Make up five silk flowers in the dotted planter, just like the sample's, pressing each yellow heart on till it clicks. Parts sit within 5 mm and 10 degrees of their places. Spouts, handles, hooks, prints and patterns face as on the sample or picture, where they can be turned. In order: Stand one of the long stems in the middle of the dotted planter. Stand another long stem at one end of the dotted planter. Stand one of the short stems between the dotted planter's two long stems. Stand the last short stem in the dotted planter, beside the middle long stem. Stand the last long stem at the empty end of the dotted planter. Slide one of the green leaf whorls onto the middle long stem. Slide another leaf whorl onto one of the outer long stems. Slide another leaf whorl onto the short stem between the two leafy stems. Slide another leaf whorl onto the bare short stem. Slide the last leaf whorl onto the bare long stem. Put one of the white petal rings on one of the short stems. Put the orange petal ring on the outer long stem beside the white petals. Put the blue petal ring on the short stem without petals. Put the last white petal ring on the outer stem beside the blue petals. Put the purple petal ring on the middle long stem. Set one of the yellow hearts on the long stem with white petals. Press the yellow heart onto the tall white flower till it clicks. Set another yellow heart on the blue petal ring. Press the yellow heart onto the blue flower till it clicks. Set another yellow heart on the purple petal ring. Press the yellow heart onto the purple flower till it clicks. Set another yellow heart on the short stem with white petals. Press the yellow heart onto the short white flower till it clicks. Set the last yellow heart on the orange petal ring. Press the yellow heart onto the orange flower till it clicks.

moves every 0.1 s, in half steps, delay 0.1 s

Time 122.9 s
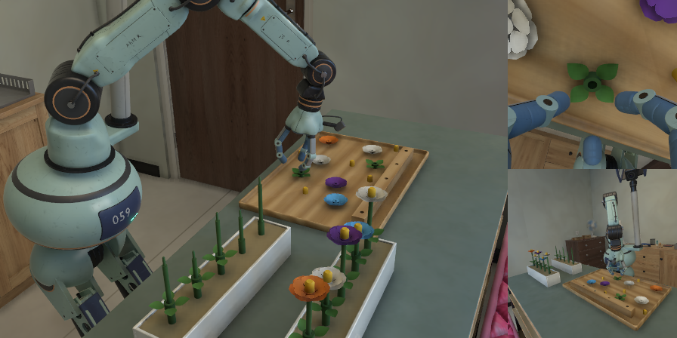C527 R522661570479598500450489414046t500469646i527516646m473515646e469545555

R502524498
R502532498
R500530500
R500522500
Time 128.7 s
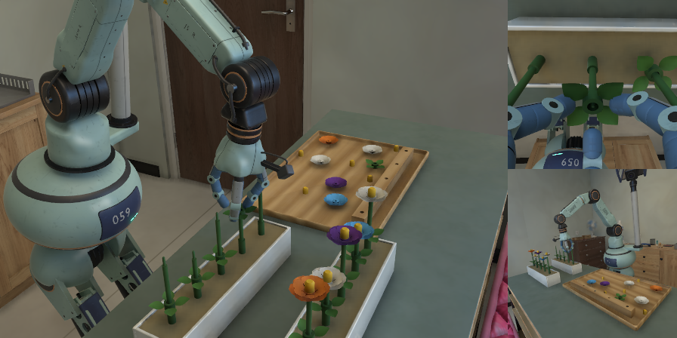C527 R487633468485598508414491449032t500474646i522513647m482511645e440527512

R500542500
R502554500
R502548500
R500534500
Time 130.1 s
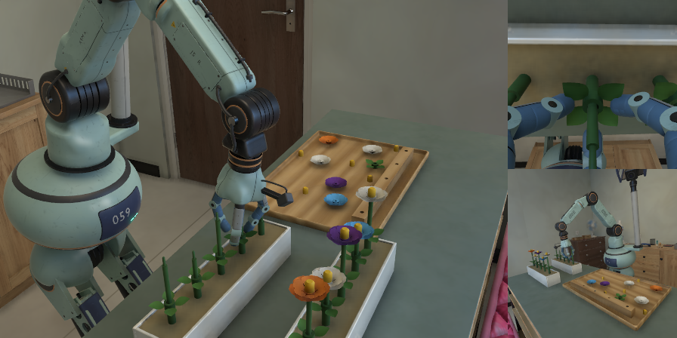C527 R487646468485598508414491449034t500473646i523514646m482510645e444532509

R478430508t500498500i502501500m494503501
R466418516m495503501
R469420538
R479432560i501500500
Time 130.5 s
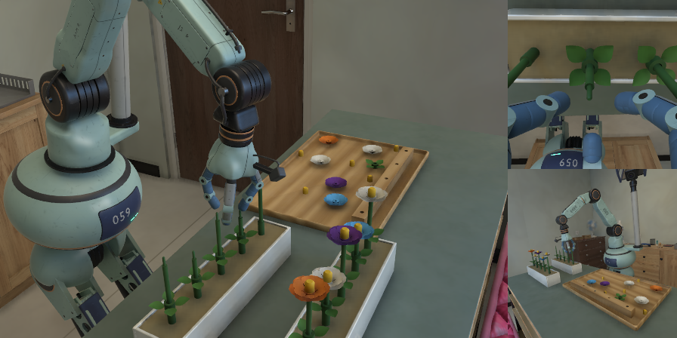C527 R482632470485599508414491449043t500469646i526516646m476514646e436525514

R497460582m498501500
R515488594
R529516592
R533534582
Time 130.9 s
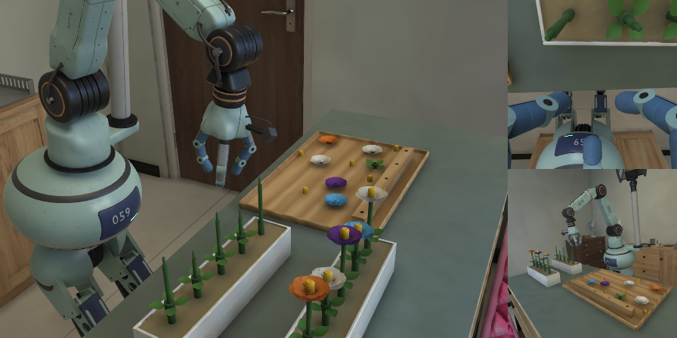C527 R481622486485599508414491449045t500469646i527516646m474515646e429517525

R527540560
R519536538
R508522518m500500501
hold
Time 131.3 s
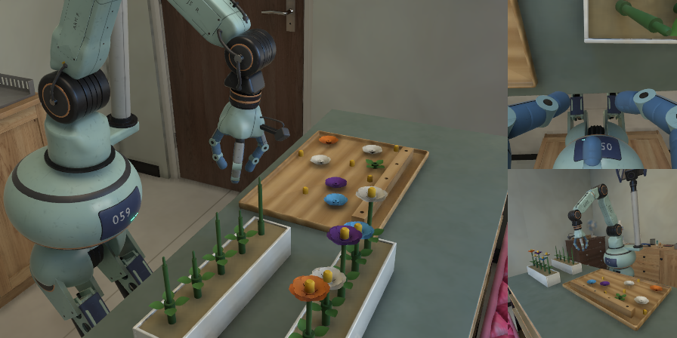C527 R487630500484598508414490449046t500469646i527516646m473515646e433518527

R500500500
hold
hold
B500503500
B500509500
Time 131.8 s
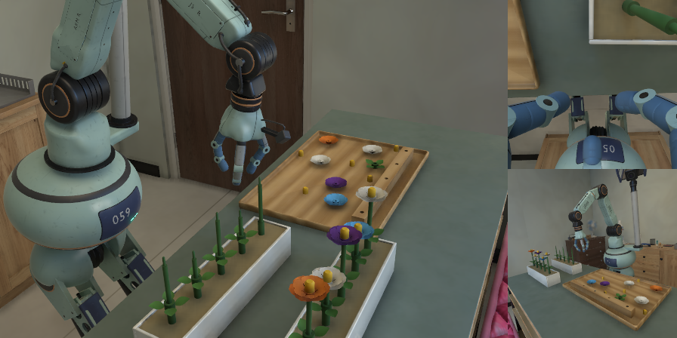C527 R487631501485598508414491449046t500469646i527516646m473515647e433519527

B500516499
B500522499
B501527499
B501530499
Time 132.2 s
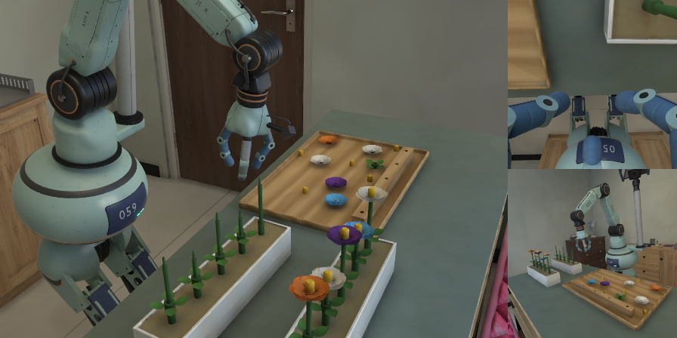C527 R491631507485598508414491449046t500469646i527516646m473515647e436519533

B500533499
B500534499
B501534499
B501532499
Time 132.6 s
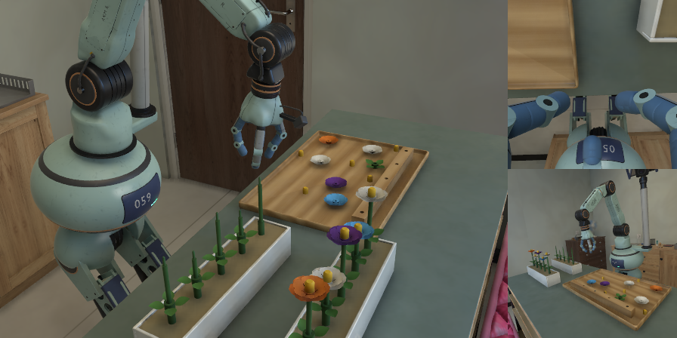C527 R497631520485598508414491450046t500469646i527516646m473515647e443519545

B500530499
B500526499
R498500500 B500521499
B501515499
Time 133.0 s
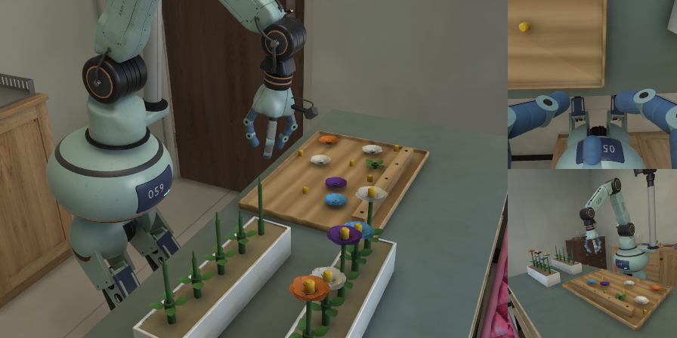C527 R503631531485598508414491450046t500469646i527516646m473515647e449519556

B501509499
hold
hold
R516502512500498500500 B500500500
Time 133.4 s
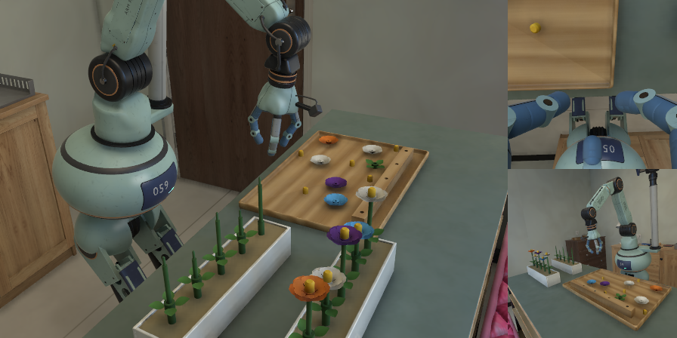C527 R505631533485598508414491450046t500469646i527516646m473515647e452519560

R538506527500496500500
R561514541500492502500
R573522549500490502500
R577526553502486502500
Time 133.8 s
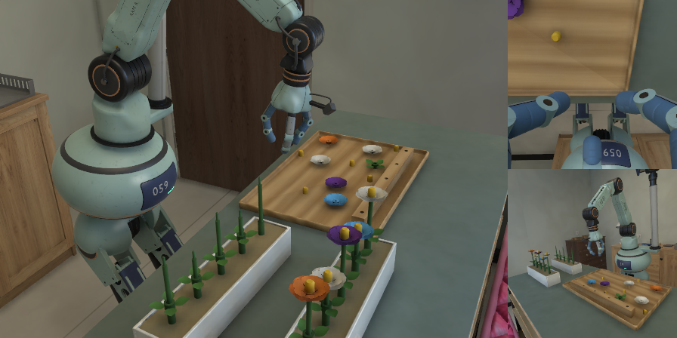C527 R515633540483598507416490446046t500469646i527516646m473515647e457521561

R577526555502484502500
R577528555500486502500
R579528555500486502500
R579530553502484502500
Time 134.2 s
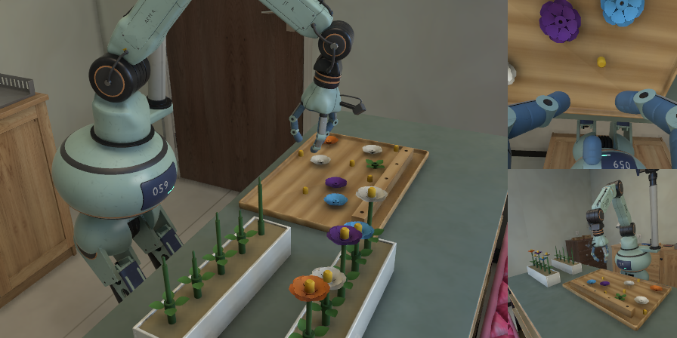C527 R532639552480598506423488438046t500469646i527516646m473515647e471530563

R579530555502484500500
R577532555502486500500
R577532553502486502500
R577534551502484502500
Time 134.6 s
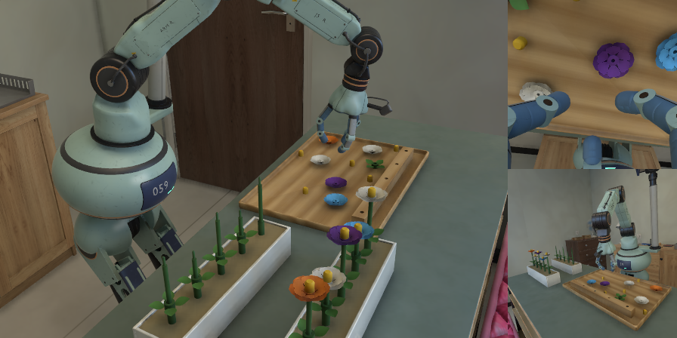C527 R549646564478597504431487429046t500469646i527516646m473515647e485542568

R577534553502484502500
R573536551502486502500
R567538547502488502500
R554536537502492500500
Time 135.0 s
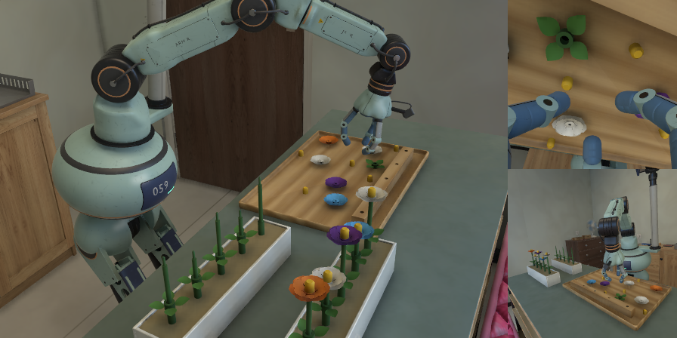C527 R565653575474597503440486421046t500469646i527516646m473515647e497562574

R536530526502494498500
R518518512
hold
hold
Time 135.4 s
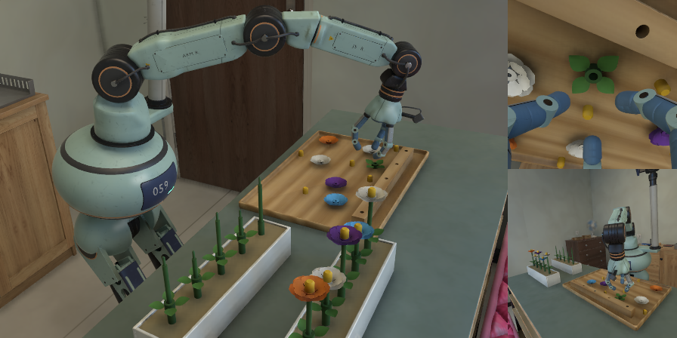C527 R572659580474597503443487419046t500469646i527516646m473515647e503577578

hold
R504514498500502500500
R506528496
R504536498
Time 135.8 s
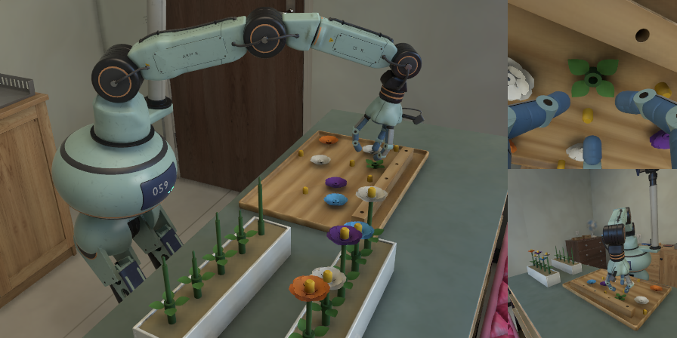C527 R572661580475597503442487419046t500469646i527516646m473515647e504578578

R502536498
R500530500
R500522500
R500512500
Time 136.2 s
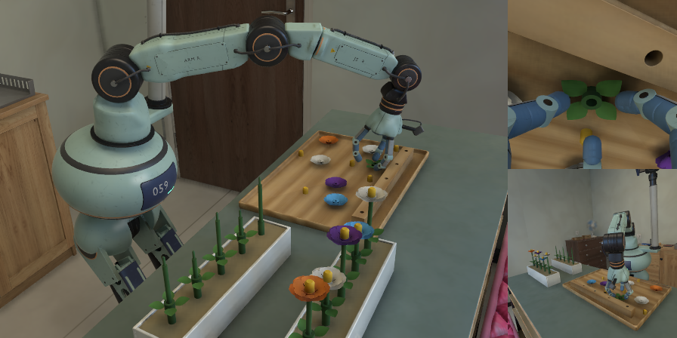C527 R573668580474597503442487419046t500469646i527516646m473515647e505584578

hold
Rt500504501i497498501m505497500
hold
Rt500504500
R498504500498500502500t500504500i496497500m503498500
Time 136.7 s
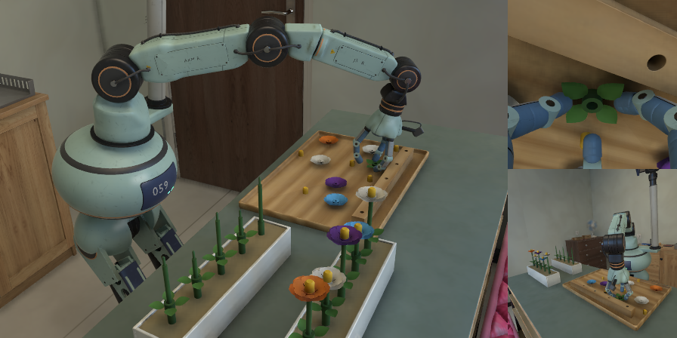C527 R573668580475597503442488419040t500472647i525515647m476514647e505584578

Rt500504499i496497499m504498499
Ri496497498m505497498
R496490496t500504499i496497498
R492468492m503498499
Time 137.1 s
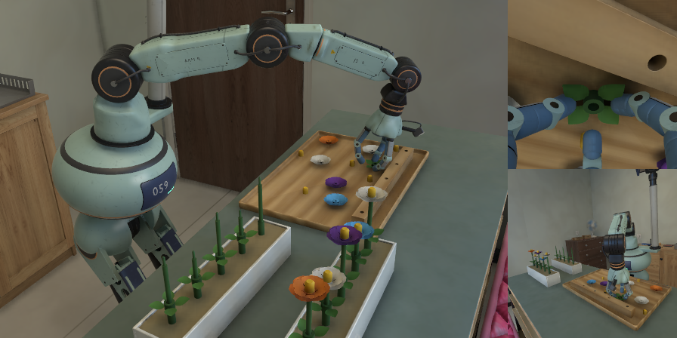C527 R573668580475597502442487419033t500475646i522514647m481511646e505584578

R482446478500502500500
R465438454500506500500
R451438437500508500500
R445442431500508500500t500503499i497496499
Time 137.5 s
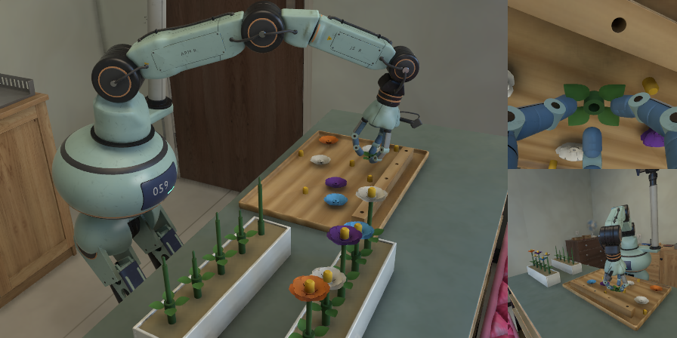C527 R568659574475597503441487421030t500476646i522514646m483509645e501572575

R443448429500508500500
R441450427500510500500
R441452425500510502500
R441454425500510502500
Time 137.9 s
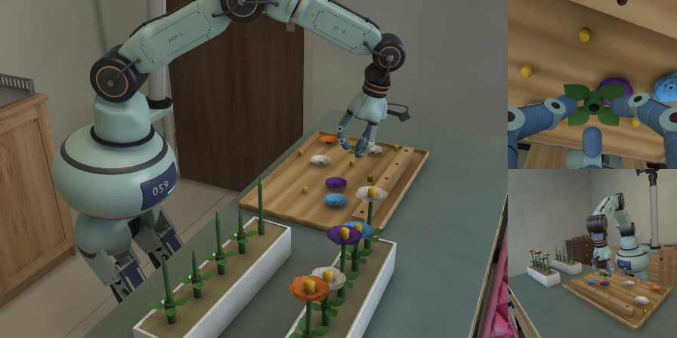C527 R556647559476597505435488425030t500476646i522514646m484509645e492553566

R439456423500510502500
R439458423500510500500
R441460423498510500500
R441460423498510502500
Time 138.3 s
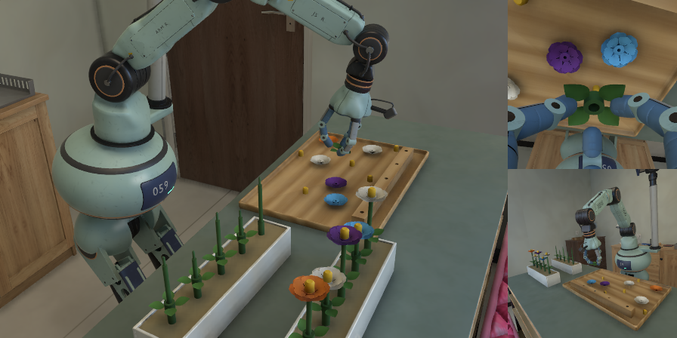C527 R543637542476597507430488430030t500476646i521514646m484509645e481541559

R439462425500510502500
R439462425500510502500t500504499i498495499
R437462421500510502500
R439464421500510500500
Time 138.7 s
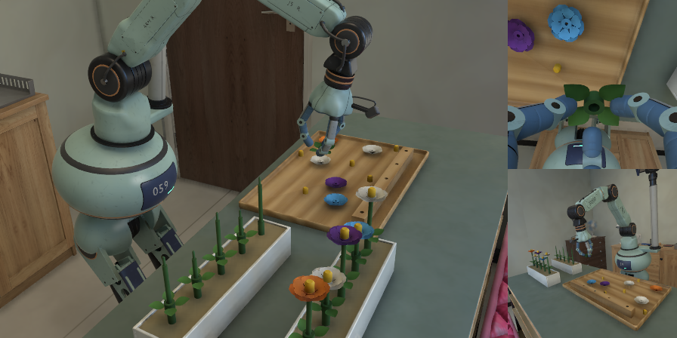C527 R530628525476597509424487436030t500476646i522514646m484509645e472534553

R439466421498510500500
R437468421498510502500t500503499i497496499
R437470421500510502500t500502499i498497499m499501500
R439472421500510502500
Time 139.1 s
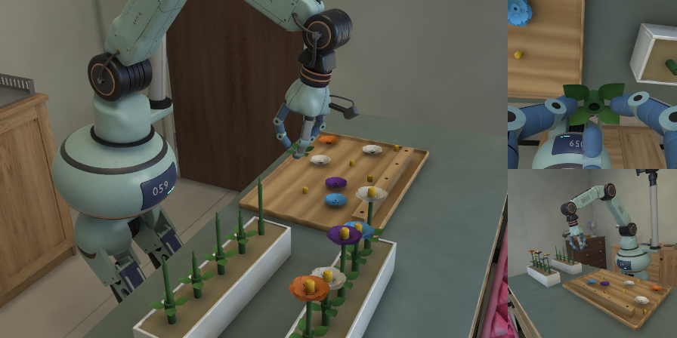C527 R516621508477597510419487442030t500476647i522514647m484509645e463530547

R437476421500510502500
R437482421500510502500i497496499
R445492431t500503499i496496498m501499500
R459506449498504500500
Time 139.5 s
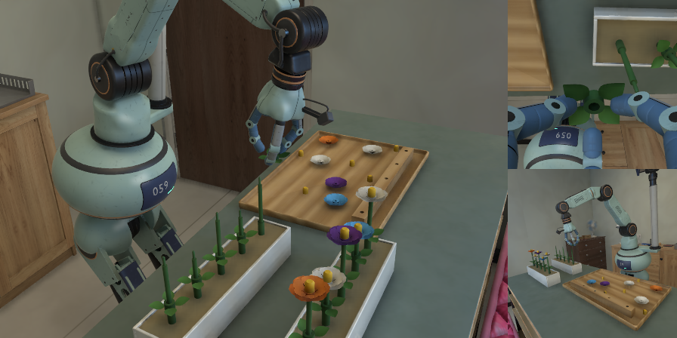C527 R502615490478597513415487448031t500476646i523514647m483510645e458529541

R478512470
R490508488
hold
hold
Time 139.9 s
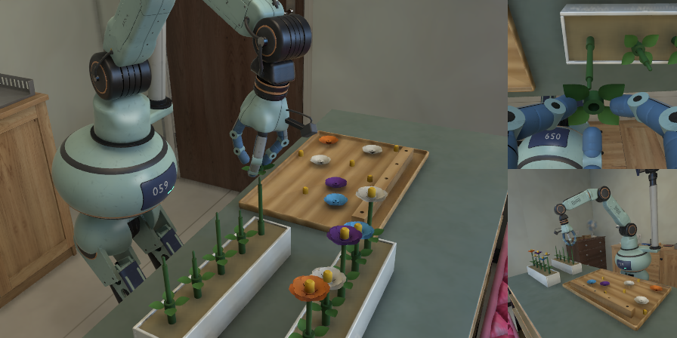C527 R496617482478597513414487450030t500476646i522514646m484509645e456530537

hold
R502508506498500498500
R504516510494500496500
R502526506496500496500
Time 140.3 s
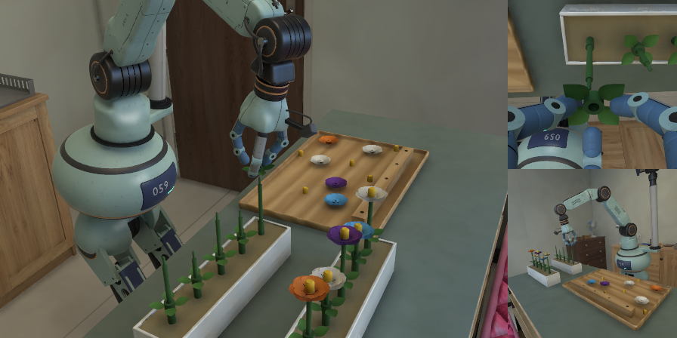C527 R496618483478597512414487450030t500476646i522514646m484509645e456530538

R500530502
R500522498
hold
hold
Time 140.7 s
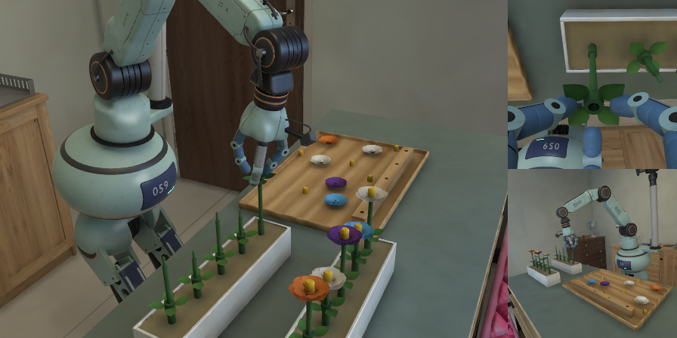C527 R497623484480597510414488450030t500476646i522514646m484509645e456530538

hold
R500502500
R500504500
R500512500
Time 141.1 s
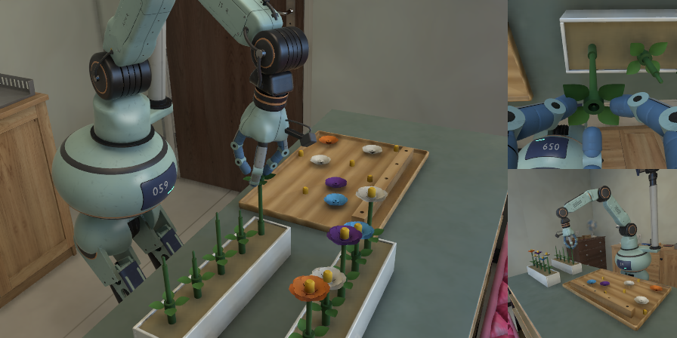C527 R497623484480597510414488450030t500476646i522514646m484509645e456530538

R500526500
R502546500
R502562500
R500570500t500504499i498495499
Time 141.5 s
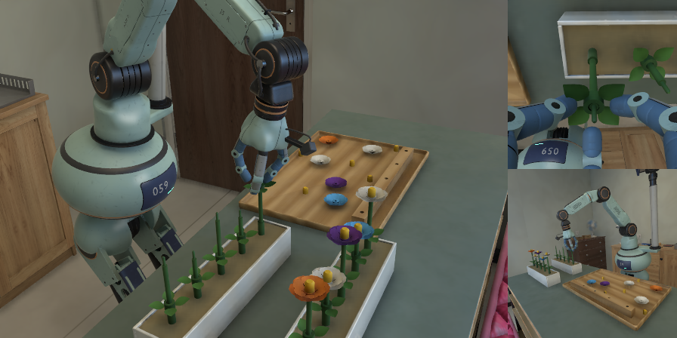C527 R497629484480597510414488450030t500476646i522514646m484509645e457532537

R500570500
R500556500
R498536500
R500518500t500503499i497497499m499501500
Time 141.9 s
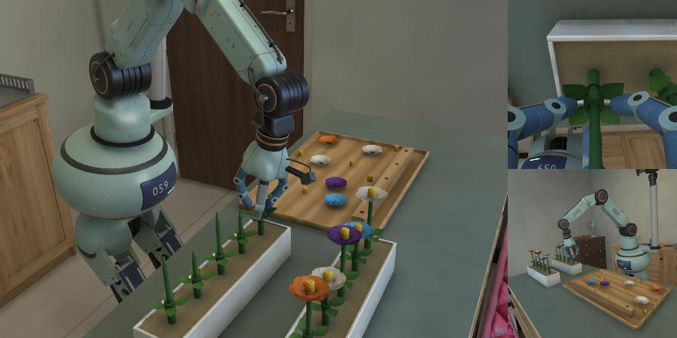C527 R497643484480597511414488450030t500476647i523513647m484509645e461537533

Rt500502499i498497499
R500500500m499501501
Ri498497499m499501501
Rm500500501
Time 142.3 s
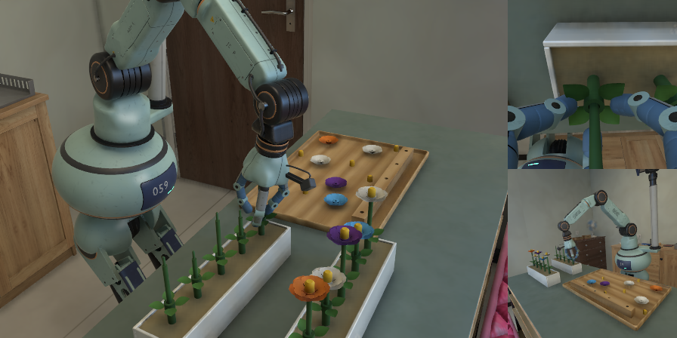C527 R497646484480597510414488450031t500476646i523514647m483510645e461537532

Rt500501500i499499500m501500500
R500502500t500499500i501501500m500500499
R500500500t500497500i503502500m497501499
R500494500t500495500i505502500m495503500
R500472500t500493500i506503500m492505501
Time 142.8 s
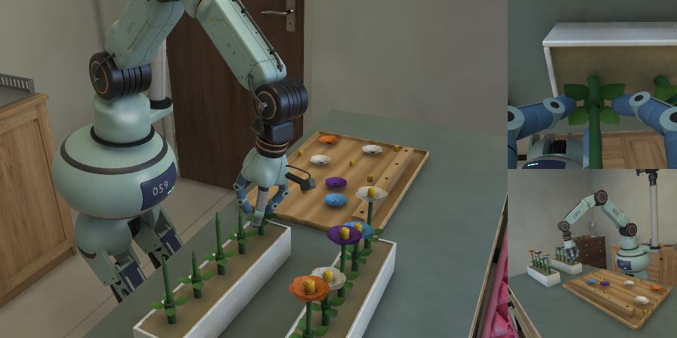C527 R497646484480597510414488450033t500475647i523515647m482510645e461537532

R500446500i504501500m493504501
R500418500t500498500i501500500
R500402500t500495500i503501500m493504501
R500394500t500491500i507504500m490506501
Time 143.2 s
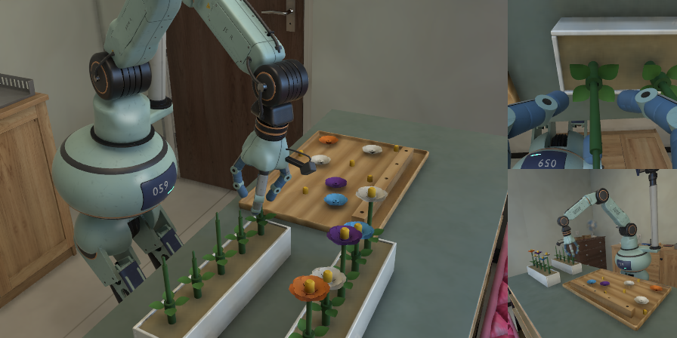C527 R497635484480598510414488450047t500468647i529517647m475515646e458533535

R502400506500500500500m491505500
R515438538500498500500
R529480572500498498500
R537512590500498496500
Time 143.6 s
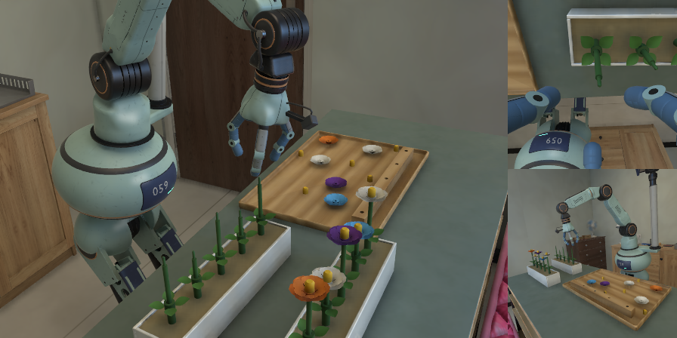C527 R498615487481598510414488450064t500460647i535520647m466520647e454527542

R541526593498496496500
R539534591498496496500
R539536591498496494500
R539536591498496492500
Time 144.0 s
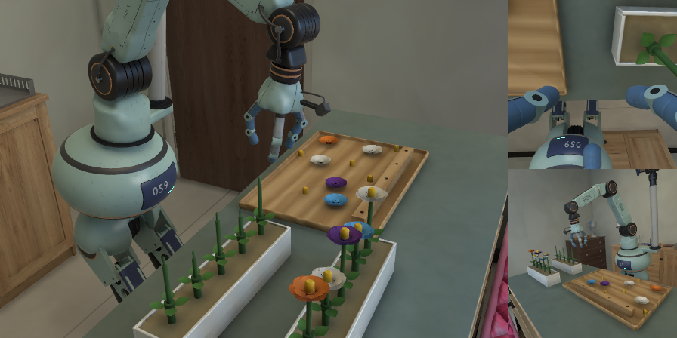C527 R506620507483598508415489448066t500459647i535521647m465520646e454523551

R537538594500496492500
R537540592500496494500
R539540589498496494500
R539542591498496494500
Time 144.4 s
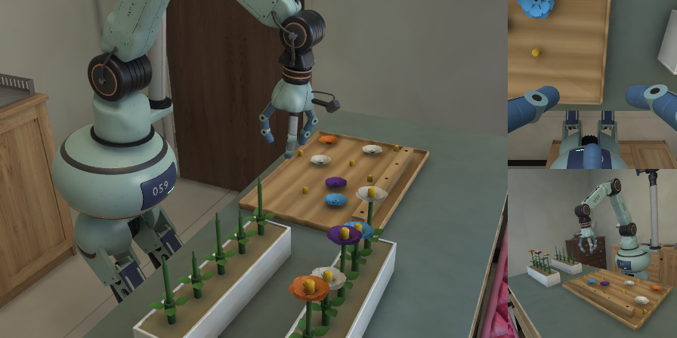C527 R514627525487599506416492446066t500459647i535521647m465520646e456522558

R537542592498496492500
R537542590500496492500
R537542590500496494500
R537546590498496494500
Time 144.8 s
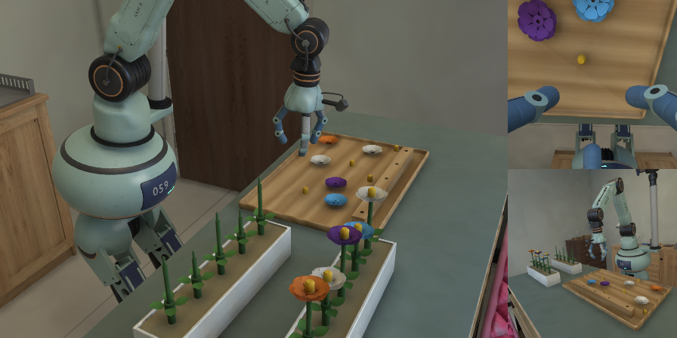C527 R523637547492600503418495443066t500459647i535521647m465520646e461523564

R537546590498496494500
R535546590498498494500
R535548588498496492500
R537548588
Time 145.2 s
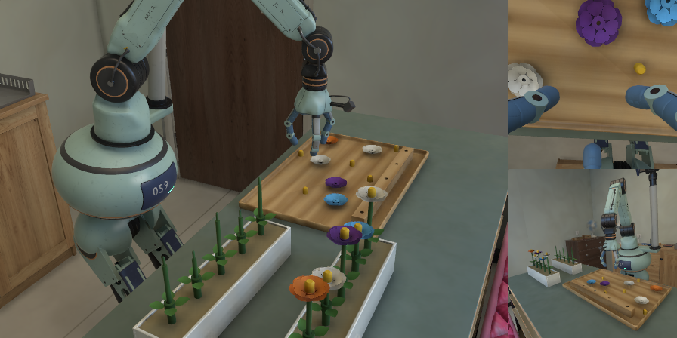C527 R531647567496600501420497441066t500459647i535521647m465520646e469527571

R535548582500496494500
R527544564
R517536544
R508520522500500498500
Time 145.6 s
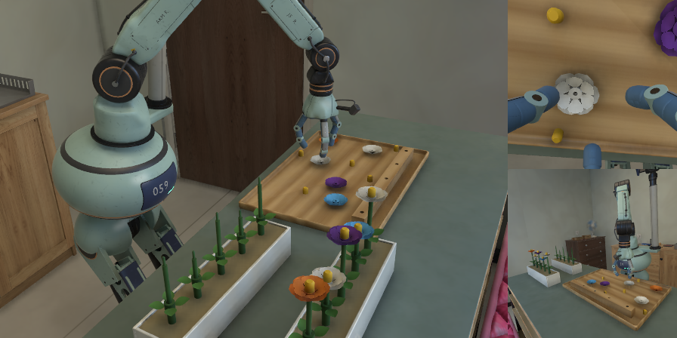C527 R538658584499600500421499438066t500459647i535521647m465520646e477534578

R502508506
hold
hold
R500504502
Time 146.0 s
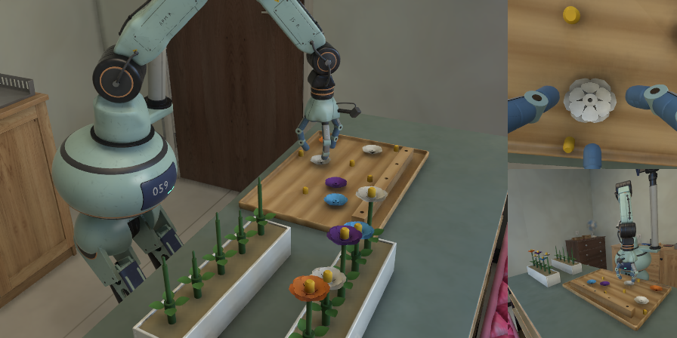C527 R539661587500600499421500438066t500459647i535521647m465520646e479536579

R500512504500502500500
R500524504
R500534500
R500532500
